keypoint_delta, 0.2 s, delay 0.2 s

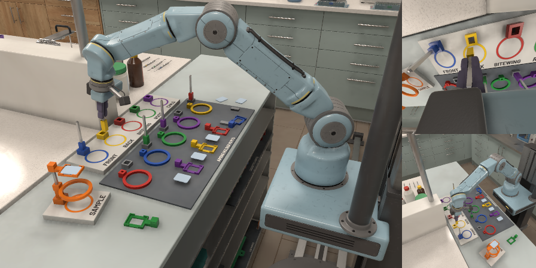R -305 522 996, -16 99 5, 39 1 92, 5. Camera 1529, -1 51 86, 100 2 0

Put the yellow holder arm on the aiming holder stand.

R496499506502500505498500496
